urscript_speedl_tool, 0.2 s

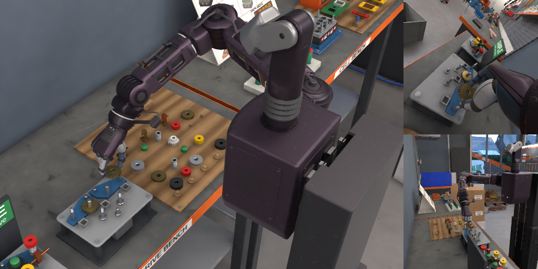R -185 970 953, 1 100 0, -64 1 -77, 21, tips 14 16 104, 12 63 105, 5 38 53, -9 35 47, -18 35 43. Base. Camera 1990, 2 67 75, 100 -3 0

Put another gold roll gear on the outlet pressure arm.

speedl(in_tool([0.007, 0.081, 0.050, -0.02, 0.03, -0.05]), a=5)
rq_move(235)
set_thumb([-0.008, 0.004, 0.000])
set_index([0.000, 0.000, 0.000])
set_middle([0.000, 0.000, 0.000])
set_ring([0.000, 0.000, 0.000])
set_little([0.000, 0.000, 0.000])
set_base([0.000, 0.000, 0.00])
